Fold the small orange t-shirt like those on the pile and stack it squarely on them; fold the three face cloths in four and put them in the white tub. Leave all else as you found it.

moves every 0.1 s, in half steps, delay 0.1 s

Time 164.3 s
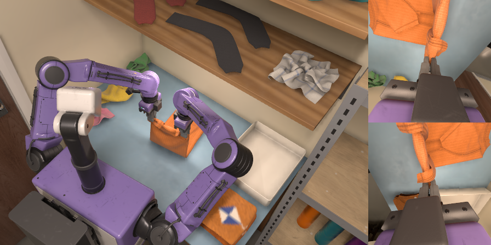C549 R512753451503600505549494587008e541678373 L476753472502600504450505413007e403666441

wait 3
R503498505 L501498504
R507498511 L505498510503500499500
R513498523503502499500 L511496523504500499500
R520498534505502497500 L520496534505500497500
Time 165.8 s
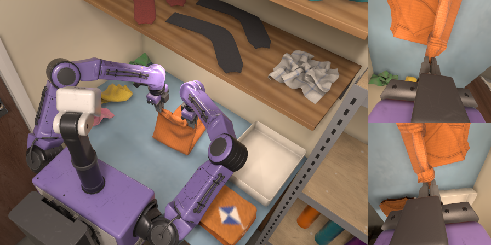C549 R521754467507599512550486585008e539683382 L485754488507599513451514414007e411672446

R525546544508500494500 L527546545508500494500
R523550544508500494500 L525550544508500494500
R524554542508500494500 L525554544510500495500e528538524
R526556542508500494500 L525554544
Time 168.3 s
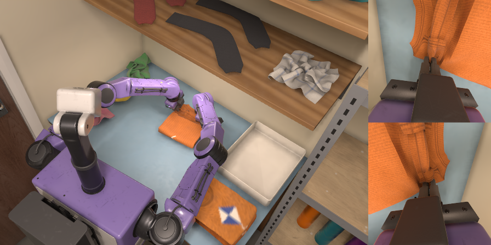C549 R539789499517594529548466581008e532714403 L504789521516594530452534419007e432705459

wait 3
R501500503 L501500503501498498505
R503498505501500498522 L504498506501498498522
R507494511 L507494511
R509492516503500497513 L511492516503500497509
R515492524506500496500 L515492524504500495500
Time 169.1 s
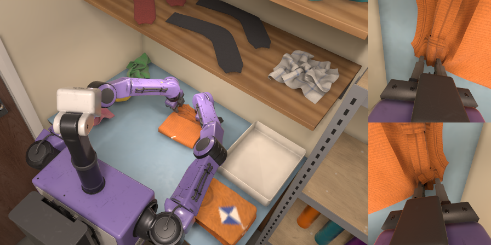C549 R540788500517594530548466581038e531715403 L504788522517594530453535419038e432706459

R519492532506498496500 L518494529506500496503
R523494537508500494500 L520496534506500496500
R522496541508500494505 L523496539508500494500
R525498540508500494500 L522496541508500494500
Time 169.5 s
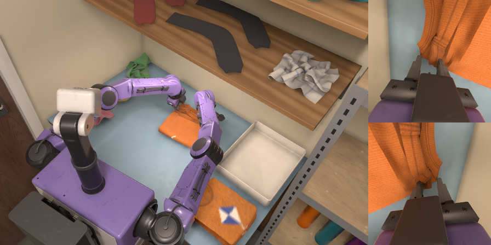C549 R542787505519593533547462580043e527719406 L507787526519593533453538420041e434712459

R523498539508500494500 L523496539510500495505
R520496534510500495500 L520496534510500495500
R516494527510500495500e437556517 L516494527510500495500
R511482516e465524509 L513482519
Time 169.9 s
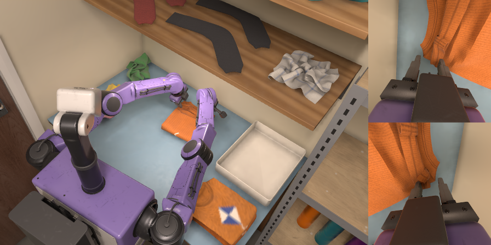C549 R546787511521590537546457578043e518728409 L510787532522590537455543422046e437719458

R506472506503500497503e493496502 L509466511
R503472503 L504450508500500500500
L503444505497500501500
R500490500 L501454503
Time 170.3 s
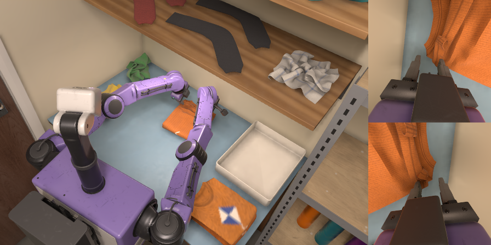C549 R547783512523589539545455577046e517728409 L512782534523589539455545423046e438719457

hold
hold
hold
hold
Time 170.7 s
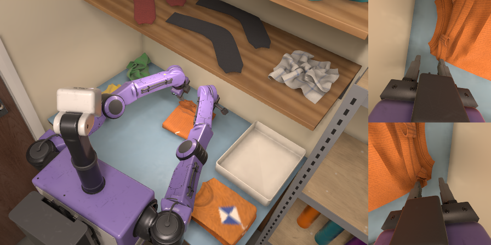C549 R547782513523589539545455577046e517728409 L512777534522590538455544422046e439719457

hold
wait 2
R497494497499500502504 L496496494497500501504
R493484489 L492492487
R487468477494500504500 L484482473492498504500
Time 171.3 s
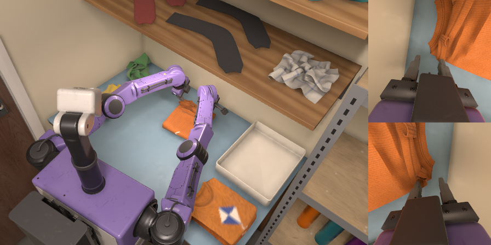C549 R547782512523590538545456577050e519726409 L512777534522590537455543422050e438717457

R481454462492500506500 L474476458489498507500
R472456446487498508500 L465476440484500509500
R465464435484498511500 L456480428479500512500
R459478427478498514500 L453488421477500513500
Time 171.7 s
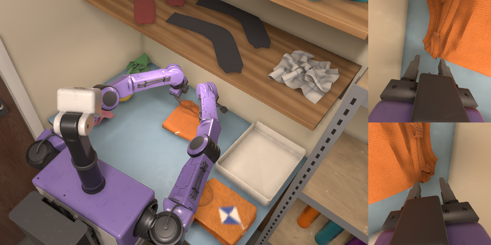C549 R543776506519592534546461580050e528713404 L507773526518593531453536419050e433705458

R455490422473500516500 L452496416474500515500
R451498420471500518500e530468474 L453502415474500515500
R450502418471500518500e529474476 L451506414473500516500e463460502
R448506415471498518500 L450508411473500516500
